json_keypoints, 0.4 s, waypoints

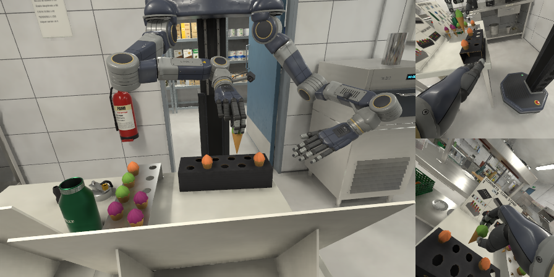R 462 21 193, 38 3 -92, 92 7 38, 27, tips 15 25 124, 24 67 126, 6 67 125, -10 42 58, -22 41 52. L 383 320 56, -44 -14 -89, -25 97 -3, 28, tips 55 -104 74, 26 -141 100, 5 -154 102, -17 -145 97, -40 -123 85. Base. Camera 1067 -94 434, -91 4 -40, 7 100 -4
{"right": {"points": [416.4, 16.7, 303.4, 440.5, 18.9, 183.5, 483.9, 22.4, 201.6], "thumb": [14.7, 24.5, 124.0], "index": [24.2, 66.7, 126.0], "middle": [6.2, 66.6, 125.1], "ring": [-9.9, 42.1, 57.5], "little": [-22.0, 41.0, 52.1]}, "left": {"points": [436.6, 337.5, 162.3, 377.4, 343.8, 55.3, 389.5, 296.9, 56.8], "thumb": [55.1, -103.8, 74.5], "index": [26.3, -141.1, 100.1], "middle": [4.5, -153.5, 101.8], "ring": [-17.5, -144.7, 97.0], "little": [-40.3, -123.1, 84.9]}, "base": [0.0, 0.0, 0.000]}

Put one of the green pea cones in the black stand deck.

{"right": {"points": [410.9, 31.9, 276.3, 442.0, 35.1, 159.3, 471.9, 37.8, 171.8], "thumb": [15.8, 31.7, 122.8], "index": [23.3, 61.3, 124.7], "middle": [6.2, 64.9, 124.2], "ring": [-10.0, 41.9, 57.8], "little": [-21.6, 41.1, 52.4]}, "left": {"points": [436.5, 337.5, 162.6, 377.4, 343.6, 55.5, 389.5, 296.9, 57.1], "index": [26.5, -143.3, 97.0], "middle": [4.8, -152.9, 102.1], "ring": [-17.5, -145.0, 96.8], "little": [-40.3, -123.1, 84.8]}, "base": [0.1, 0.0, 0.000]}
